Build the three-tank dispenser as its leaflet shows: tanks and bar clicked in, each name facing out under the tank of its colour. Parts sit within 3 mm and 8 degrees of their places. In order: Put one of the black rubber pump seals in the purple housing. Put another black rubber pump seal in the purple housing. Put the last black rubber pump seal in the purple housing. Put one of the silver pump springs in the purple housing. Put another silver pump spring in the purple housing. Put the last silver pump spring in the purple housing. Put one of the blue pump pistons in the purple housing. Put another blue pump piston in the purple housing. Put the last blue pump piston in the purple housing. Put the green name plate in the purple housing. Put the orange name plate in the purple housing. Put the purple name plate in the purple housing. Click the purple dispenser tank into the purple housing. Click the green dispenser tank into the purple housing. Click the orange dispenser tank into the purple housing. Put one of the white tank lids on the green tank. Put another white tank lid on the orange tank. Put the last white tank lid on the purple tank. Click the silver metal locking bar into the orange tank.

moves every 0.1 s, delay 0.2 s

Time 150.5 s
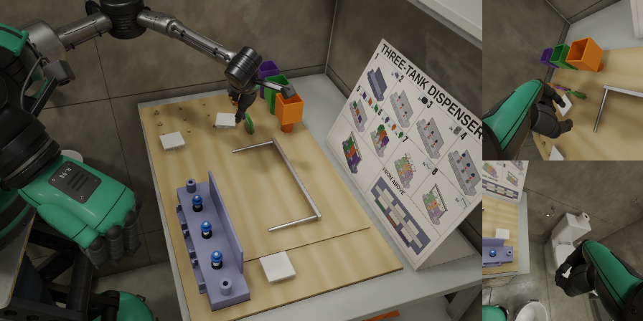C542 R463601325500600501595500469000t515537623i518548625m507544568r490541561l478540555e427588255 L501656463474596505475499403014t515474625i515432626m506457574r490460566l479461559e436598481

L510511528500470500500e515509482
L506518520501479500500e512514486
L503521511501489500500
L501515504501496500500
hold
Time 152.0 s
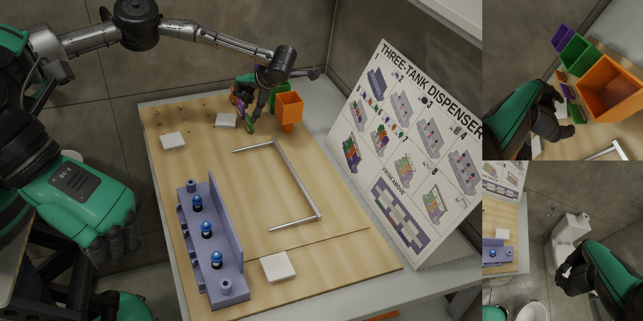C542 R463601325500600501595500469000t515537623i518548625m507544568r490541561l478540555e427588255 L507665477475597492530500405034t515487625i515420626m506457574r490460566l479461559e444600471

hold
L500502500
L500506499500500498500
L500510499
L499511500
L500511500
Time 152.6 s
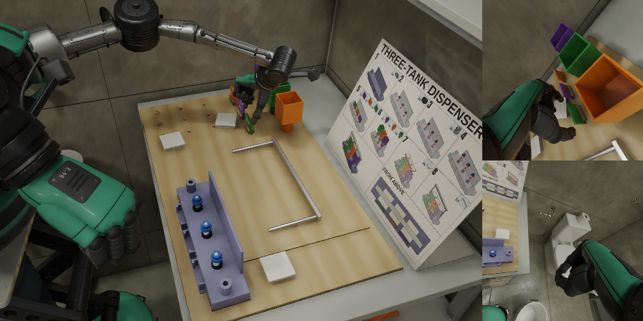C542 R463601325500600501595500469000t515537623i518548625m507544568r490541561l478540555e427588255 L507666477476597492530500405037t515489625i515418626m506457574r490460566l479461559e444600471

L500510500
L500508500
hold
hold
hold
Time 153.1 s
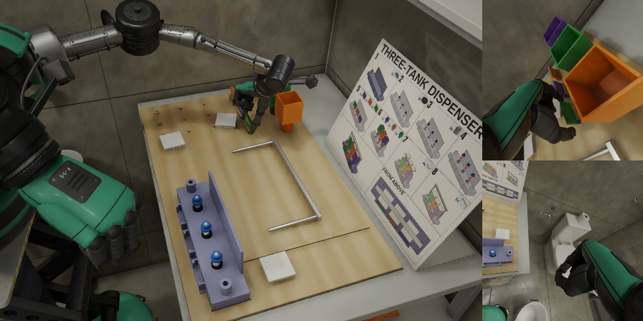C542 R463601325500600501595500469000t515537623i518548625m507544568r490541561l478540555e427588255 L507671477477597492530499405037t515489625i515418626m506457574r490460566l479461559e444603471

Lt500495500i500503500
Lt500494500i500504500
Li500505500
Lt500495500i500505500
Lt500500499i500502499
Lt501495499i501505499m500500499r500500499
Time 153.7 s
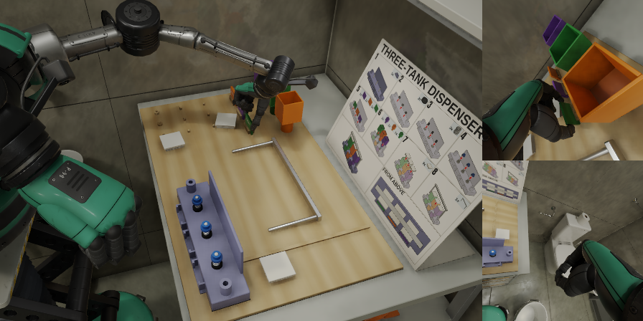C542 R463601325500600501595500469000t515537623i518548625m507544568r490541561l478540555e427588255 L507671477477597492530499405030t515484625i515421626m506457574r490460566l479461559e444603471

Lt501490498i501509498m500500497r500500497l500500498
Lt501489499i501510499l501500497
L500498500t501489499i501511499m500500497r500500497
L500491500m500500497r500500497l501499497
L499481498m500500497r500500497
L495471491m500500497r500500497l500500498
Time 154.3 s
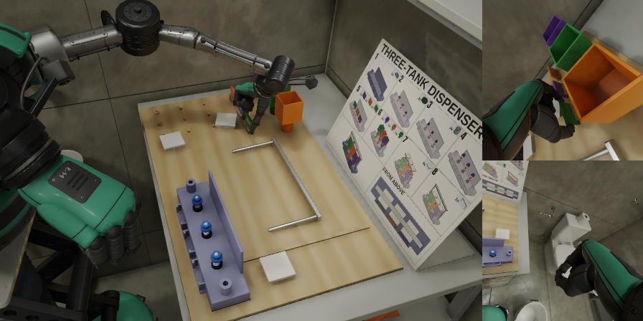C542 R463601325500600501595500469000t515537623i518548625m507544568r490541561l478540555e427588255 L507671477477597492530499405028t515483624i515423625m506457571r490460563l479461557e444603471

L491467481t500489498m500500497r500500497l500500498e495475503
L484471467e495470501
L479477455500500500500m500500497r500499498l500499498e495469498
L475482448e498472494
Re499499500 L475482448e499471489
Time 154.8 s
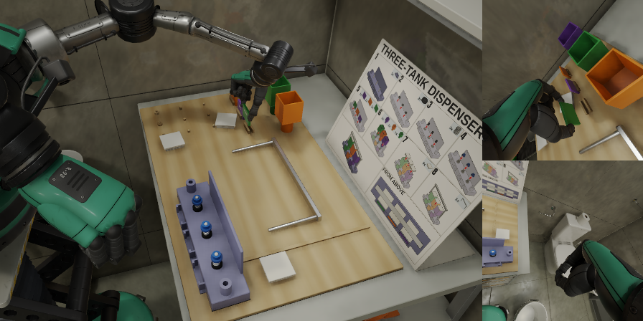C542 R463601325500600501595500469000t515537623i518548625m507544568r490541561l478540555e427588255 L503659470477597492530499405028t515483624i515423625m506457567r490460559l479460553e442594473

L475484448m500499498r500499499l500499499e501476487
L475483448e501475484
L475483448e501473480
L475483448m500499499r499499499l500499499e501471475
L475483448e502476474
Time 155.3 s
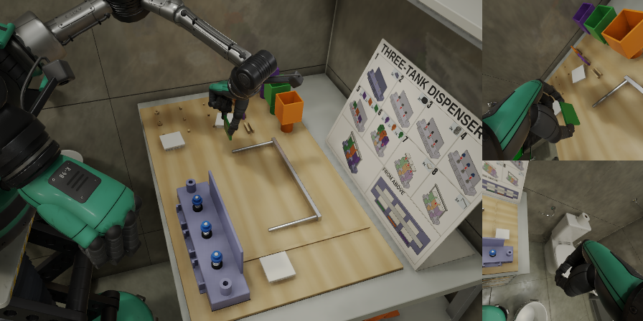C542 R463601325500600501595500469000t515537623i518549625m507544568r490541561l478540555e427587255 L491650445478597492530499405029t515483624i515423625m506456563r490459557l479459551e441581468

L475483447e500474471
L475486448e499473466
L475490449e499476464
L476499452e502487468
L479509456
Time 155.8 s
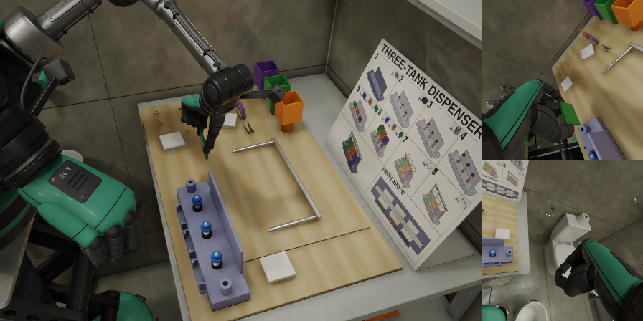C542 R463601325500600501595500469000t515537623i518549625m507544568r490541561l478540555e427588255 L479642419477597493530500405029t515483624i515423625m506455562r490458556l478458551e442567454

L484522465
L488530474
L492535483
L496535490e513521494
L498532496e511520499
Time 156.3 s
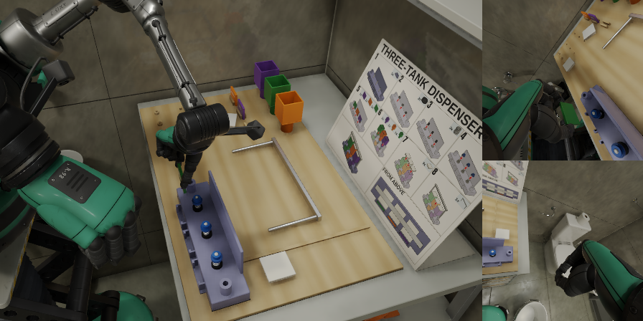C542 R463601325500600501595500469000t515537623i518549625m507544568r490541561l478540555e427588255 L469648400477597493530500405029t515483624i515423625m506455562r490458556l478458551e445567441

L499525499e508515498
L500514500e503506498
L500505500
hold
Lt502489499r500499499
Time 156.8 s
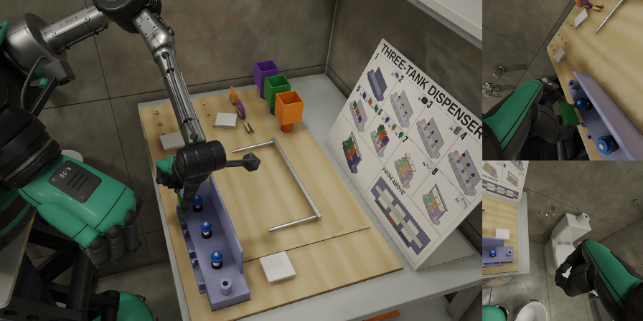C542 R463601325500600501595500469000t515537623i518549625m507544568r490541561l478540555e427588255 L468662397476597492531500405029t515483624i515423625m506455562r490458556l478458551e450574438

hold
L500500500501499500500
L499501499505498502500
L499502499508497503500
L499502498509497503500
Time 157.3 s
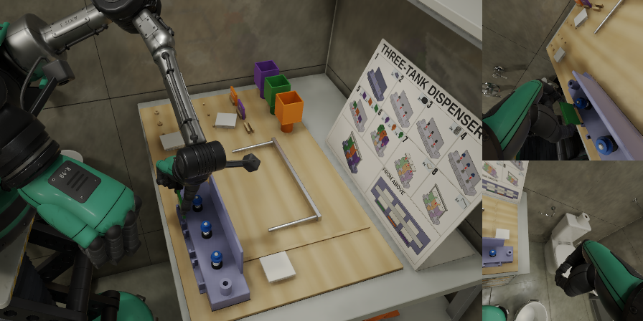C542 R463601325500600501595500469000t515537622i518549625m507544568r490541561l478540555e427588255 L468662397477597493531500405029t516483624i515423625m506455562r490457556l478458550e450574438

L500502498507497502500
Rt500503500 L499503499
L500503500
Ri499501500 L500502501500500500500
L501501501
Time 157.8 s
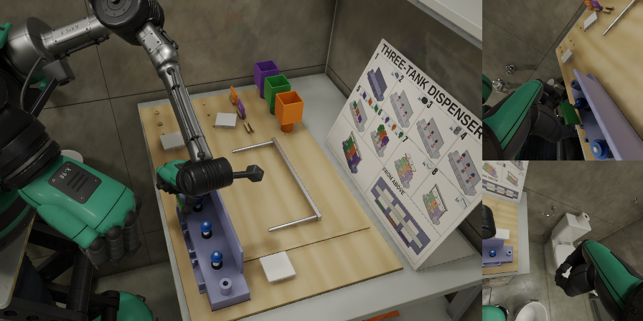C542 R463601325500600501595500469000t515537623i518549625m507544568r490541561l478540555e427588255 L468663397473596503535512407029t516483624i515423625m506455562r490457556l478458550e452577432

L502501501
Ri500501500 Lt500489498
hold
L500500500
L500501500
